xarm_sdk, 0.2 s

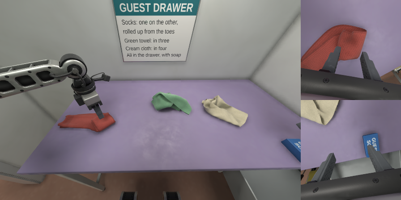R 297 -514 976, 20 0 -98, 0 -100 0, 70. L 410 226 905, -3 -2 -100, -78 -63 3, 44. Base. Head 0 43. Camera 123 0 1247, 73 0 -68, 0 -100 0
right.set_servo_cartesian([296.9, -513.7, 976.2, -179.9, -11.7, 0.1])
right.set_gripper_position(542)
left.set_servo_cartesian([410.4, 225.6, 905.1, 178.0, -0.1, -51.1])
left.set_gripper_position(340)
base.move(0.0, 0.0, 0.0)
head.move(0.0, 43.0)

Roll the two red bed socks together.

right.set_servo_cartesian([296.9, -513.7, 976.2, -180.0, -11.8, 0.1])
left.set_servo_cartesian([400.0, 214.4, 912.0, 186.3, 0.3, -51.1])
base.move(0.1, 0.0, 0.0)
